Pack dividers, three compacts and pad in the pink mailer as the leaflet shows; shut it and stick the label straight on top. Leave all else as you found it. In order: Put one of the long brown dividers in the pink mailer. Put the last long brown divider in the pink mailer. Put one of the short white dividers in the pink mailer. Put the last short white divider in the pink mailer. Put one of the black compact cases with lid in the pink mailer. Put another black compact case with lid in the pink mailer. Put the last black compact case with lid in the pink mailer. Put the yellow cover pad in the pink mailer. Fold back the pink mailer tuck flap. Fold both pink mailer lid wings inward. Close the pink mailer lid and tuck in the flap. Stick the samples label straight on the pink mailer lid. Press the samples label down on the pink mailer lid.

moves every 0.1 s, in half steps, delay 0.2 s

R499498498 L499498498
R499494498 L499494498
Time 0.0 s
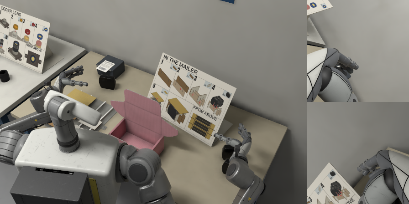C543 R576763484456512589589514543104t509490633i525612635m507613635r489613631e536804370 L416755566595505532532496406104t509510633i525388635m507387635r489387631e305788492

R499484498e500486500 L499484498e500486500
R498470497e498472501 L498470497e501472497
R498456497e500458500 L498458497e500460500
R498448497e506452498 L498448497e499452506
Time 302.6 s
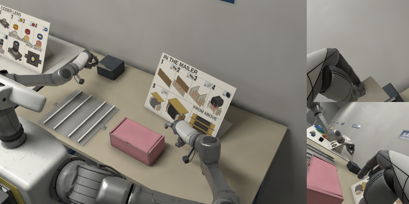C543 R516773488466583545450444566046t512509634i516594635m507547580r489543571e548726364 L422775620540567563464574443000t518453633i518442635m507452568r489454560e324737529

R473510524501468502500 L538486393503502498500t500485494e495506496
R486504511500484500500 L542486390505502497500t500485494e505512497
R495500503500494500500 L543486389t500485494e512520497
L544486387503500498500t500485494e518526498
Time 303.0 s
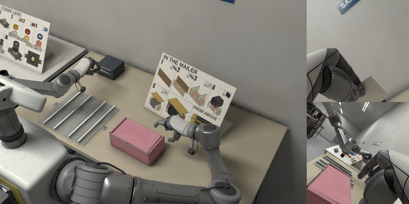C543 R509776495453581534434442547046t512509634i516594635m507547580r489543571e548731384 L429771599541565563464576445000t518453633i518442635m507452568r489454560e318734528

R498500497 L543488389503500498500t500485494i504520491e525532498
L545488391505502497500t500485494e532534498
L545488391t500485494e539538499
L544488394503502498500t500485494e546542497
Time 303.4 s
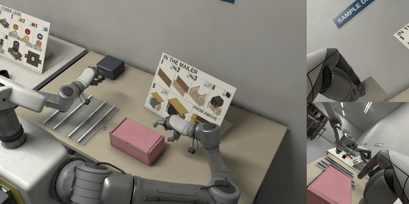C543 R509776495453582533433442546046t512509634i516594635m507547580r489543571e548732386 L438768576542563565465577447000t518453633i518443635m507452568r489454560e320738527

L546490397502502496500t500485494e553548495
L549492402502500496500t500485494e562550494
L551496406503500498500t500485494e570552491
L552498410503500498500t500485494e575550488
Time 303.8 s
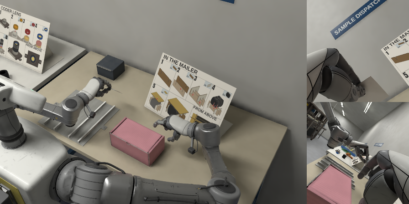C543 R509776495453582533433442547046t512509634i516594635m507547580r489543571e548732386 L447766555544561566466579449000t518453633i518443635m507452568r489454560e329746526

L552498415503502498500t500485494e576548485
L553500419503502498500t500485494e578544481
L554502421t500485494e580542477
L554502421502500499500t500485494e583538473
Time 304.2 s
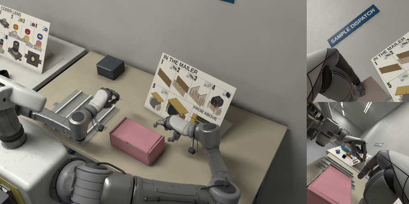C543 R509777495453582533433442547046t512509634i516594635m507547580r489543571e548732386 L458766537545559567467581451000t518453633i518443635m507452568r489454560e343757524

L554502421502500499500t500485494e583536471
L554502421503502498500t500485494e581534467
L553502423t500485494e579530464
L546502431t500485494e572524464
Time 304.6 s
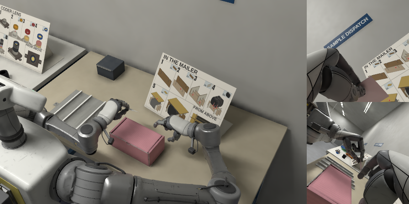C543 R509777495453582533433442547046t512509634i516594635m507547580r489543571e548731386 L470767520546558568468582452000t518453633i518443635m507452568r489454560e360765518

L539502442502500499500t500485494e558516468
L521500465t500485494e535510480
L506498487t500486494
Lt500486494
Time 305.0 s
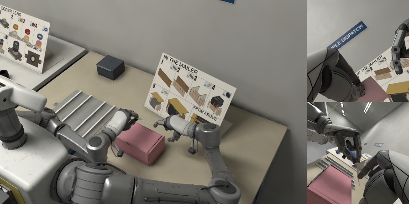C543 R509776495453582533433442547046t512509634i516594635m507547580r489543571e548731386 L480768507546556569468583454000t518453633i518443635m507452568r489454560e375771510

Lt500486494
Lt500485494
Lt500485494
Lt500485494
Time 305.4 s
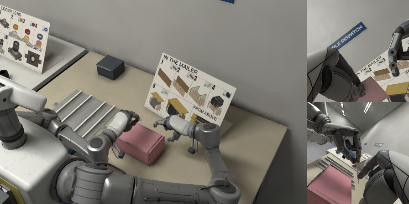C543 R509776495453582533433442547046t512509634i516594635m507547580r489543571e548732386 L480767507547556568468583454000t518454633i518443635m507452568r489454560e377772510

R499498498 L494498499t499485494
Lt499485494
R497496499 L496500500t499485494i504520490
Lt499485494
L497498499t499485494
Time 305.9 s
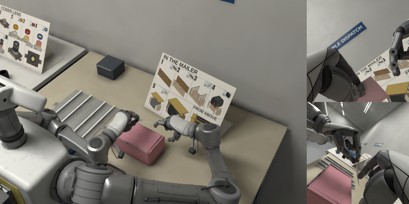C543 R509776495453582533433442547046t512509634i516594635m507547580r489543571e548732386 L480767507547556568468583454000t518454633i518443635m507452568r489454560e377772510

Rt500503501i500504500m500500501 Lt499485494
Rt504525502i502517497m499499516r500499507 Lt499485494
Rt509555495i506541486m497531549r498509536 Lt499485494
Rt515576478i508546479m497588546r494554557 Lt499485494
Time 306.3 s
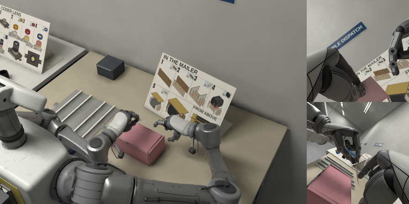C543 R509776495453582533433442547045t512511635i516597635m507547582r489543572e548731386 L480768507547556568468583454000t518454633i518443635m507452568r489454560e377772510

Rt515570464i509534479m499608512r492601532 Lt499485494
Rt509542472i507516487m501577483r494599493 Lt499485494
Rt504516486i504508492m501531482r498557474 Lt499485494
Ri500501500m500506495 Lt503487494i504519491
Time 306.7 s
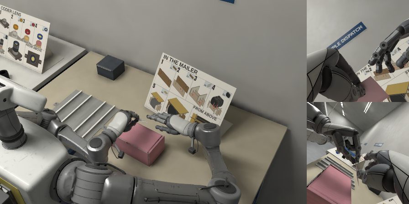C543 R509776495453582533433442547035t528594611i526646613m504645627r482622628e548731386 L480768507547556568468583454000t518454633i518443635m507452568r489454560e377772510

Rt499493503i493476519m499477514r500495504
Rt497479500i489441530m499425516r503447524 Lt503488494i504518491
Rt494460490i493416521m502397479r506402502 Li504517491
Rt494456484i498434506m503422450r507406459 Li503516492
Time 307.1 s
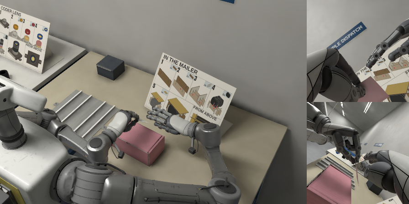C543 R509776495453582533433442547024t529599604i523636623m504643628r481649613e548731386 L480768507547556568468583454000t518454633i518443634m507452568r489454560e377772510

R497498499t497472483i502458497m503468453r506449447 Lt503488494
Rt499488489i501479496 Lt502489495i504515492
Rt500495495i500493498m500499493 Lt502490495
Rt500497498i500496499r500500494 Li501514493
